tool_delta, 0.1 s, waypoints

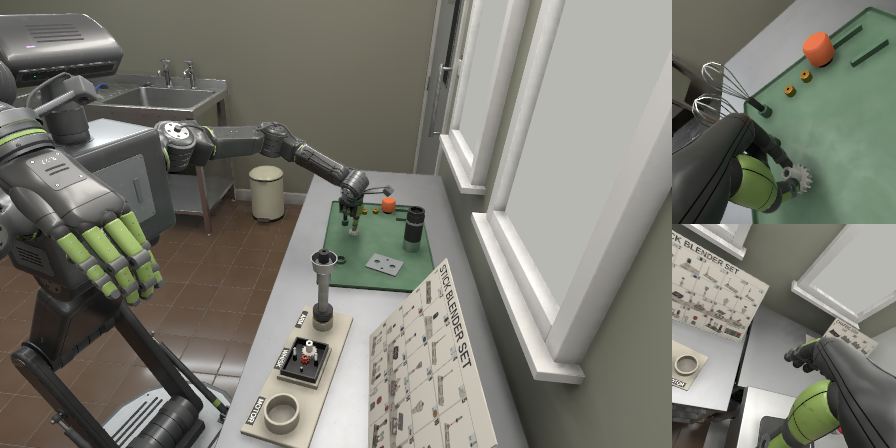R -245 278 359, 0 100 0, 92 0 -39, 96, tips 15 -12 123, 21 106 124, 4 106 125, -13 107 122, -28 104 102. L 85 668 1131, 0 100 1, -1 1 -100, 4, tips 14 -32 125, 16 -57 126, 6 -44 66, -10 -41 59, -22 -40 53. Base. Camera 721, 2 51 86, 100 -3 0

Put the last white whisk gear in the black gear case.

R500500500500500500500 L501527482499500500496t501492498i501508498m500500500r500500500l501501500 B500500500
